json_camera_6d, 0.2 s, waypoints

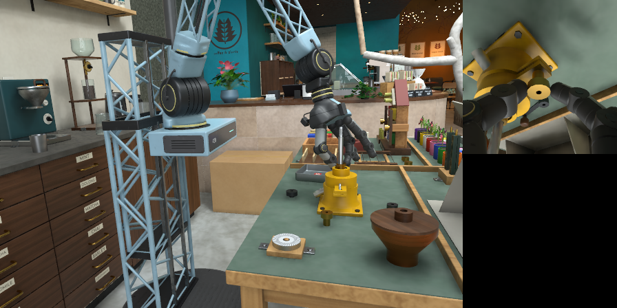R 306 19 967, 26 97 -4, 85 -21 49, 25, tips 0 -26 176, 30 97 176, 0 22 178, -30 97 175. Camera 349, -6 -98 -21
{"arm": {"position": [0.306, 0.019, 0.967], "rotation": [-0.466, 0.156, 0.871, 0.847, -0.208, 0.490], "gripper": 0.025, "thumb": [0.000, -0.026, 0.176], "index": [0.030, 0.097, 0.176], "middle": [0.000, 0.022, 0.178], "ring": [-0.030, 0.097, 0.175]}}

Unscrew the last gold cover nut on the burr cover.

{"arm": {"position": [0.306, 0.020, 0.967], "rotation": [-0.176, 0.111, 0.978, 0.971, -0.143, 0.191], "gripper": 0.029, "thumb": [0.000, -0.029, 0.176], "index": [0.030, 0.096, 0.176], "middle": [0.000, 0.025, 0.178], "ring": [-0.030, 0.098, 0.175]}}
